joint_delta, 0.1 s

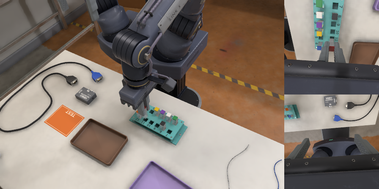R joints -56 30 -11 62 -9 103 44, 375 40 291, 0 0 -100, 0 -100 0, 110. L joints 7 18 6 97 -24 67 -81, 446 283 76, -1 0 -100, 100 0 -1, 12. Torso joints 421. Camera 754 567 628, -48 -44 -76, -57 82 -11

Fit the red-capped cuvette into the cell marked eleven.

L503504498508498486502488
